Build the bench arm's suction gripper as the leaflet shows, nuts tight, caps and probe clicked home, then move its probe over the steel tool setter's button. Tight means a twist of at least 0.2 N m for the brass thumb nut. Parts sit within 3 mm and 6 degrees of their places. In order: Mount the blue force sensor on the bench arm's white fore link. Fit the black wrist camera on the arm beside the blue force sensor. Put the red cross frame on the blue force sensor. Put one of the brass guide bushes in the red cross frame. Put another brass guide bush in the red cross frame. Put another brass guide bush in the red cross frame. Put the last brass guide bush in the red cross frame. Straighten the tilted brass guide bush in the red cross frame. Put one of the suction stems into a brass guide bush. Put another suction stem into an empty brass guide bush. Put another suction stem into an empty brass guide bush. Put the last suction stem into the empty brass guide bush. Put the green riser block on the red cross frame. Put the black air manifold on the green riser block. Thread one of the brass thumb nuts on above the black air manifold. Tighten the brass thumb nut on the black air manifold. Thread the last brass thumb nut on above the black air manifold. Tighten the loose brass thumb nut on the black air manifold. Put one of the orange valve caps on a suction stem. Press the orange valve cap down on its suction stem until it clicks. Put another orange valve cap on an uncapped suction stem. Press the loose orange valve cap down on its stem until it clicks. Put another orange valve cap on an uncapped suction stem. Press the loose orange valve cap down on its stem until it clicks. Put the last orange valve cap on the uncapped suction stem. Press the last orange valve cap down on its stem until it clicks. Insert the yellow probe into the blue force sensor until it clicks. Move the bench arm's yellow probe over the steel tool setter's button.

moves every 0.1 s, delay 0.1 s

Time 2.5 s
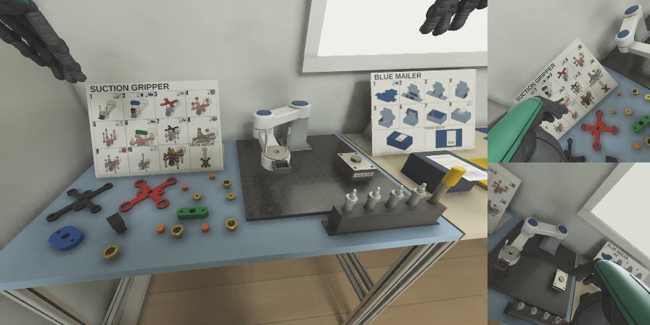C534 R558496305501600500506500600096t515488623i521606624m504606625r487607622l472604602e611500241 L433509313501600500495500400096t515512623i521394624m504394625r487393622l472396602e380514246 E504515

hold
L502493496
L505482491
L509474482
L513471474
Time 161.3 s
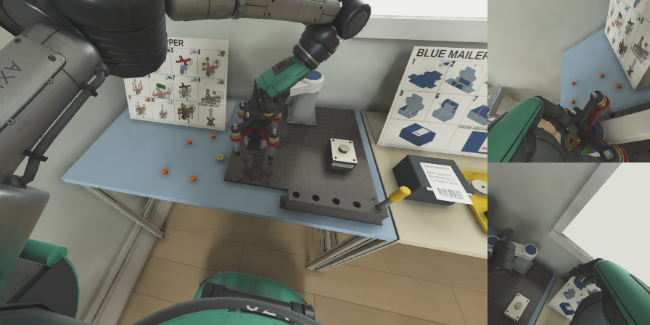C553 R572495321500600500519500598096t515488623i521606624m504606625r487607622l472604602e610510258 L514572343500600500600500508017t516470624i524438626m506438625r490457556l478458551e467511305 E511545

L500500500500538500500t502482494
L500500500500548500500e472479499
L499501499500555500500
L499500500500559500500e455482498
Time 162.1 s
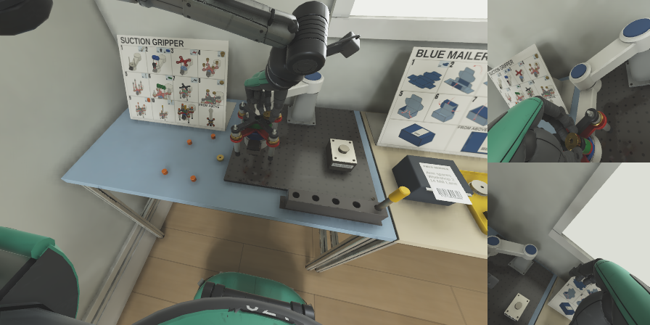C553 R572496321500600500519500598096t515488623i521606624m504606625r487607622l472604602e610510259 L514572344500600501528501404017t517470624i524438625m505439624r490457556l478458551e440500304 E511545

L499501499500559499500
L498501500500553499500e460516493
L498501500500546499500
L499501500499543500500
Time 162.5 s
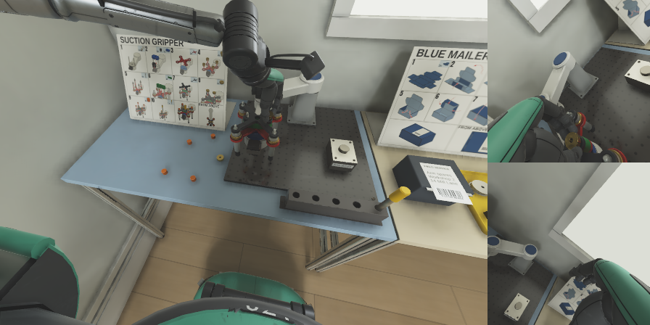C553 R572495321500600500519500598096t515488623i521606624m504606625r487607622l472604602e610510258 L513572344500600501440501420017t517469624i524437625m505438625r490457556l478458551e417506300 E511545

L499501500499542500500t499484494i498512496m501508496
L499501501499541499500
L499501501499542499500
L499501500498544500500
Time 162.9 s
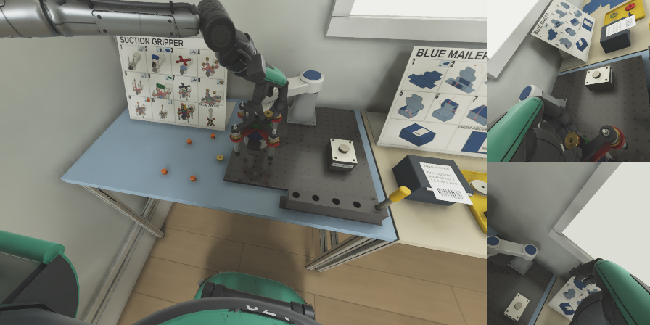C553 R572495321500600500519500598096t515488623i521606624m504606625r487607622l472604602e610510258 L513572344500600502405501469017t516470624i524437625m507438625r490457556l478458551e414517302 E511545

L500500500498547500500
L500500501498552500500
L500500501499557500500e548515516
L500500500499560500500
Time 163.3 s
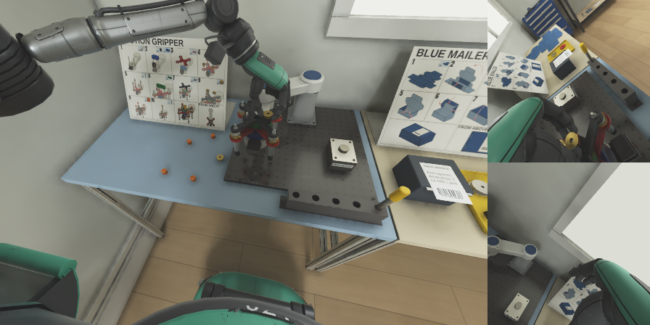C553 R572495321500600500519500598096t515488623i521606624m504606625r487607622l472604602e610510258 L513572344501600501408500539017t516470624i524437625m507438625r490457556l478458551e427527309 E511545

L501500500499560501500e568503509
L501500500499554501500
L501499499499546501500
L501499499499529501500
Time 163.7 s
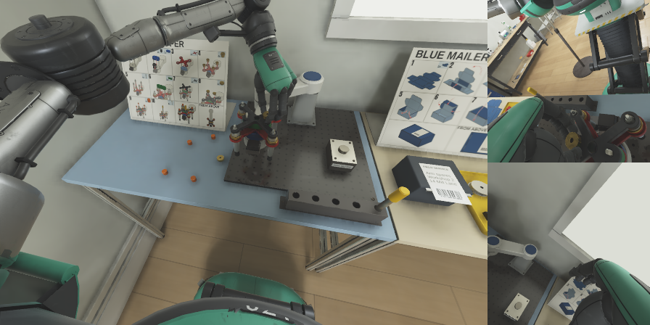C553 R572496321500600500520500598096t515488623i521606624m504606625r487607622l472604602e610510259 L513573344502600501465500594017t516470624i524437625m507438625r490457556l478458551e452528311 E511545

L501499499499512501500
hold
hold
L500499500499499501500t499486496i498510497m499506498
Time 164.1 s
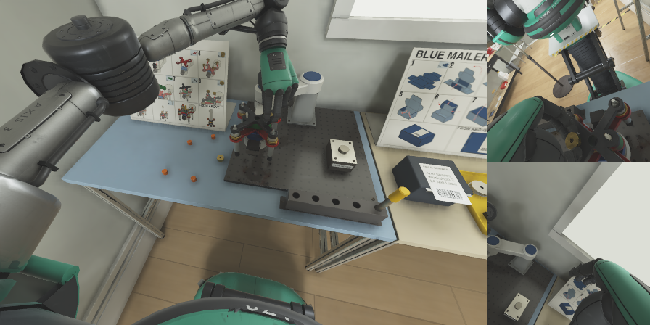C553 R572496321500600500519500598096t515488623i521606624m504606625r487607622l472604602e610510258 L513573344502600500483500599017t516470624i524437625m507438625r490457556l478458551e456528310 E511545

L499498501499496501500t499494499i499504499m500503499
L499498501500487501500t500501500i500499500m501500500e486497501
L499498500500476500500i500499500m501499500
L499497500500462500500t501502500i500499500m500499500
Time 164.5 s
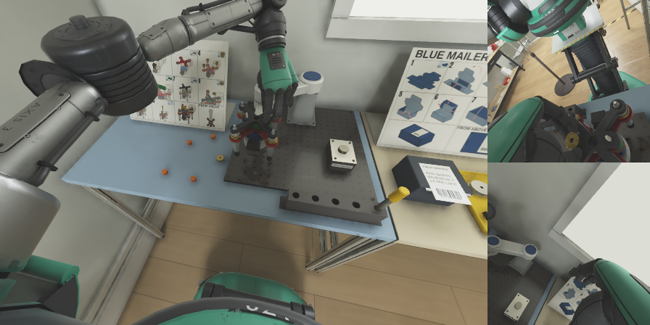C553 R572496321500600500519500598096t515488623i521606624m504606625r487607622l472604602e610510259 L513572344500600500471500596020t516471624i524436626m507436625r490457556l478458551e450527311 E511545

L498497500500450500500t501502500i500498500m499499500e442498498
L498498500499444499500t500503500i500498500m499498499
L498499499499442499500t500502500i500498499m500498499e439492487
L499499499500442499500
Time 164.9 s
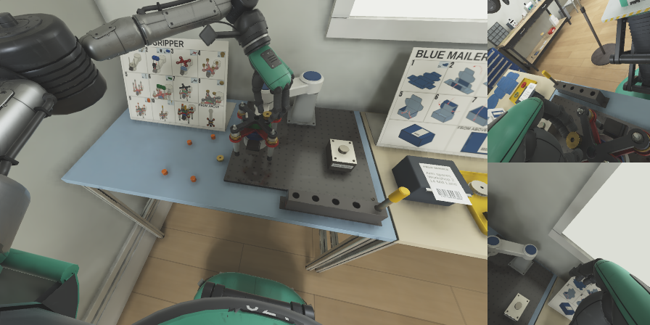C553 R572496321500600500519500598096t515488623i521606624m504606625r487607622l472604602e610510258 L513572345500600501422499562024t517473624i524433626m507434626r490457556l478458551e433527310 E511545

L499499498500443499500e458480483
L500499498500449498500e472472484
L500500498500454498500m500499500r500501501l500501501
L500500498500457499500t499500500r500500503l500500503e494467488
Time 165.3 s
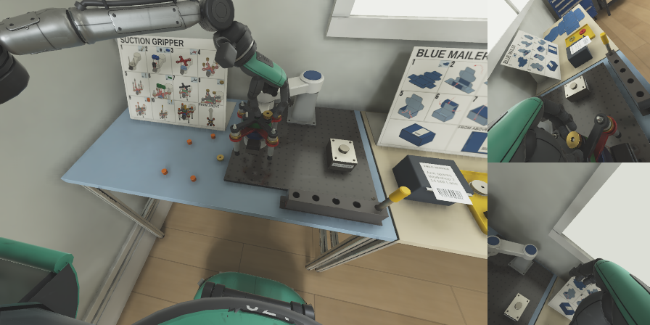C553 R572495321500600500519500598096t515488623i521606624m504606625r487607622l472604602e610510258 L513571344500600501402500479026t517474624i524432625m507433625r490457556l478458551e414515302 E511545

L500499499500458499500r500502506l500501504
L500499499500458500500r500501503l501502506e509477496
L500501499500454500500r500503504e515493504
L501500500500449501500t499501500r500502504l500501502
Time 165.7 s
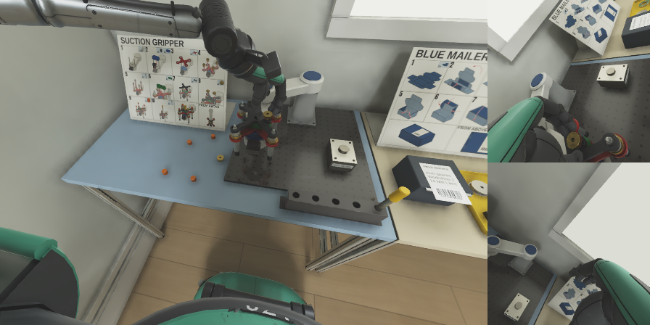C553 R572496321500600500519500598096t515488623i521606624m504606625r487607622l472604602e610510259 L512571344500600500432501426027t516474624i524432625m507432625r490459561l478460556e417506301 E511545

L501499500500445501500l500500502
L501499500500443501500e548485508
L501500500501442501500r500499501
L501499500501443501500r500499501e556495506
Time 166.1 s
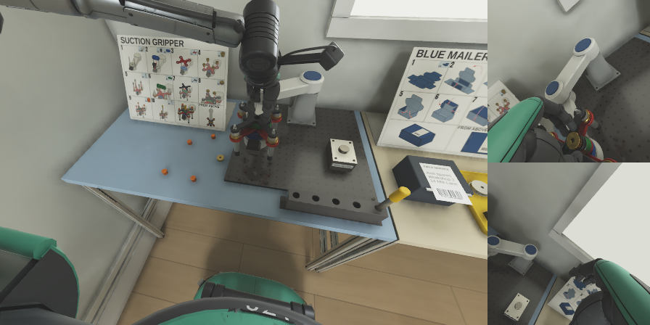C553 R572496321500600500519500598096t515488623i521606624m504606625r487607622l472604602e610510258 L513571344501600500495500400028t515475624i524432625m507432625r490461565l478460559e429503303 E511545

L501500499500443501500l501501501
L500500499499443501500e553504501
L501501498499443501500
L502500499499443501500e546515499
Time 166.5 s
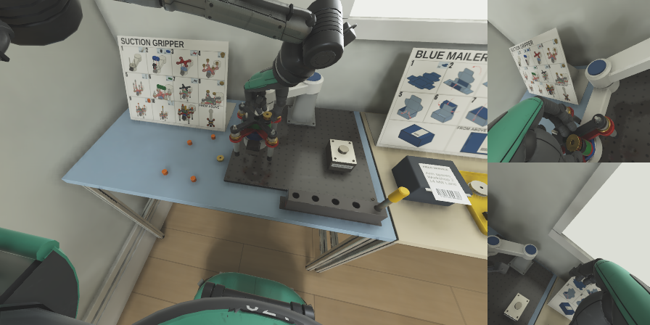C553 R572496321500600500520500598096t515488623i521606624m504606625r487607622l472604602e610510259 L513571344501600501577500436028t515475624i524432625m507432625r490460566l479461560e455504305 E511545

L501502499499447501500
L501502499499454500500
L500502498499468500500
hold
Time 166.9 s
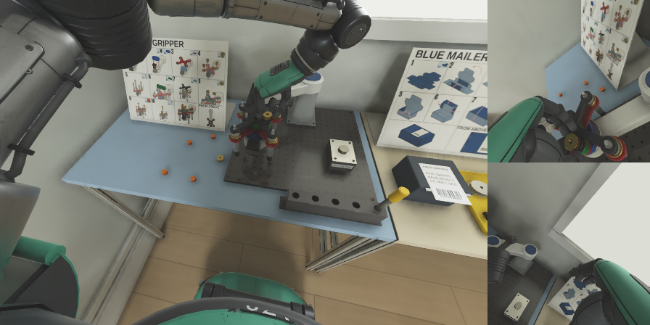C553 R572496321500600500519500598096t515488623i521606624m504606625r487607622l472604602e610510258 L514572344501600500600499503028t515475624i524432625m507432625r490460566l479461560e467512305 E511545

L499500500500497500500
hold
Li499499500
L500500499500501500500t500496500i499503500m499504500
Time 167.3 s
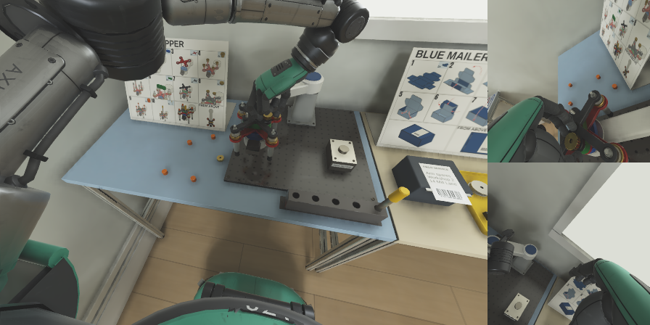C553 R572496321500600500519500598096t515488623i521606624m504606625r487607622l472604602e610510258 L513573344500600500600500510028t515475624i524432625m507432625r490460566l479461560e467512305 E511545

L500500500500503500500
L500500500500505500500t500496500
Re500500500 L500499500500507500500t500496500i500503500m500504500e500492497
L500499500500513500500i500503500m500499500
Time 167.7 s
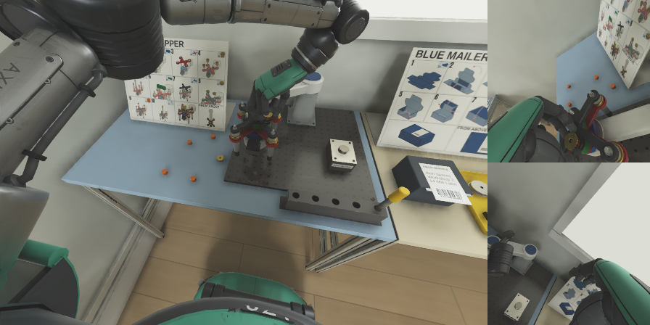C553 R572496321500600500519500598096t515488623i521606624m504606625r487607622l472604602e610510258 L513573344500600500600500505021t515471624i523435625m506436625r490460566l479461560e467511305 E511545

L500500499500522500500t500501500i500503500
L499500500500534500500t500497499i500501500m500502499e481485500
L499500500500546500500t500490497i500503499m500506498r500500498l500500498
L499499499500552500500t501483495i499506498m500509497r500500497
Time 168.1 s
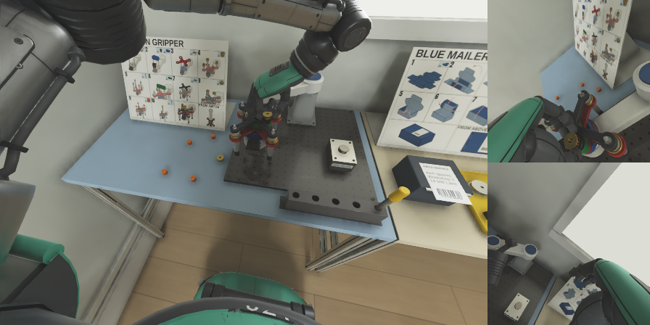C553 R572496321500600500519500598096t515488623i521606624m504606625r487607622l472604602e610510258 L513573344500600500594500466020t515471624i523436625m506436625r490460566l479461560e459505304 E511545

L499499499500554500500t501481494i499507497l501500497
L498499500500554500500i499507498m500508497r500500497l501499497
L498499500500554500500t499483494r500500497e450495497
L498499500500554500500r500500497l500500498
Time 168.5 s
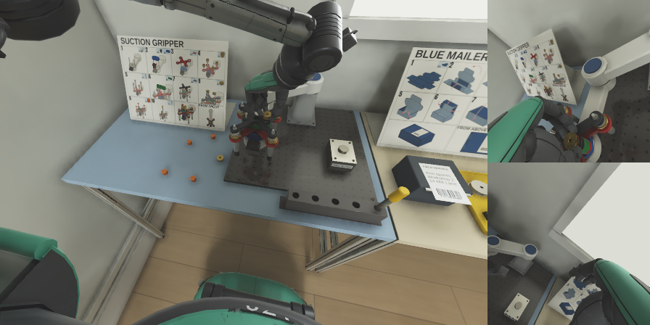C553 R572496321500600500519500598096t515488623i521606624m504606625r487607622l472604602e610510258 L513573344500600500551500414017t517469624i524437624m506437624r490460563l479461557e446501305 E511545

L498500500500554499500r500500497l500500498e447504493
L498500500500554499500
L498500501500554499500t498484495r500499497l500499498
L498500501500551499500e466517494
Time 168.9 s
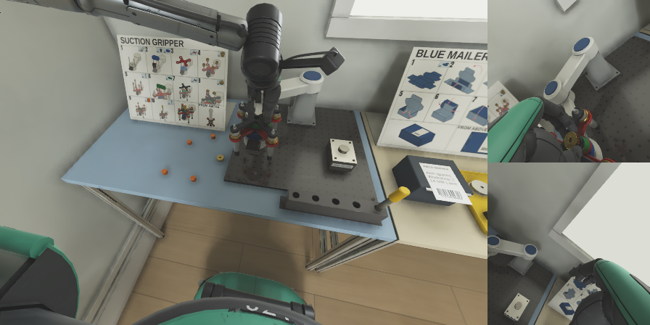C553 R572496321500600500519500598096t515488623i521606624m504606625r487607622l472604602e610510258 L513573344500600501474500403017t517468624i524437625m506437625r490460559l479460554e425503302 E511545

L498499501499546499500
L499499501499543499500t498484495m500509497r499499499l500499498
L499500502499541499500
L499500502500540499500e499521506
